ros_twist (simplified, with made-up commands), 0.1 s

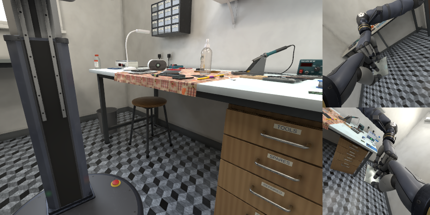R 586 -54 900, 1 33 -94, 17 93 33, 1, tips 15 35 125, 16 58 125, 6 44 74, -10 40 66, -21 39 60. L 590 14 900, -1 -30 -95, -17 94 -30, 1, tips 15 -35 124, 16 -58 126, 6 -44 74, -10 -40 66, -22 -39 59. Base. Camera 593 -7 856, -78 55 -29, 58 81 0

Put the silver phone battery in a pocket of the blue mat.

right_twist: {linear: {x: 0.000, y: 0.000, z: 0.000}, angular: {x: 0.00, y: 0.00, z: 0.00}}
right_gripper: {position: 0.000}
right_thumb: {thumb_x: 0.000, thumb_y: 0.000, thumb_z: 0.000}
right_index: {index_x: 0.000, index_y: 0.000, index_z: 0.000}
right_middle: {middle_x: 0.000, middle_y: 0.000, middle_z: 0.000}
right_ring: {ring_x: 0.000, ring_y: 0.000, ring_z: 0.000}
right_little: {little_x: 0.000, little_y: 0.000, little_z: 0.000}
left_twist: {linear: {x: 0.000, y: 0.000, z: 0.000}, angular: {x: 0.00, y: 0.00, z: 0.00}}
left_gripper: {position: 0.000}
left_thumb: {thumb_x: 0.000, thumb_y: 0.000, thumb_z: 0.000}
left_index: {index_x: 0.000, index_y: 0.000, index_z: 0.000}
left_middle: {middle_x: 0.000, middle_y: 0.000, middle_z: 0.000}
left_ring: {ring_x: 0.000, ring_y: 0.000, ring_z: 0.000}
left_little: {little_x: 0.000, little_y: 0.000, little_z: 0.000}
cmd_vel: {linear: {x: 0.222, y: 0.000}, angular: {z: 0.00}}
